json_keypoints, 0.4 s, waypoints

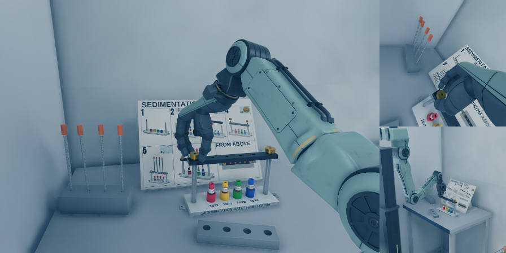R 584 42 160, 0 0 -100, 94 33 0, 30, tips 20 32 149, 30 81 150, 8 81 149, -13 48 79. Base. Camera 57 292 394, 88 -39 -27, -40 -92 2
{"arm": {"points": [584.2, 41.2, 280.1, 560.8, 33.2, 160.1, 607.9, 49.9, 160.2], "thumb": [19.7, 31.6, 148.8], "index": [30.3, 80.6, 149.6], "middle": [8.3, 80.7, 149.5], "ring": [-13.3, 48.4, 79.3]}, "base": [0.0, 0.0, 0.000]}

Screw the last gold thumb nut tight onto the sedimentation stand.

{"arm": {"points": [560.8, 50.7, 280.0, 542.9, 42.6, 159.2, 587.6, 62.2, 161.1], "thumb": [19.6, 31.6, 148.8], "index": [30.2, 80.7, 149.6], "middle": [8.3, 80.8, 149.4], "ring": [-13.3, 48.4, 79.5]}, "base": [0.0, 0.0, 0.001]}
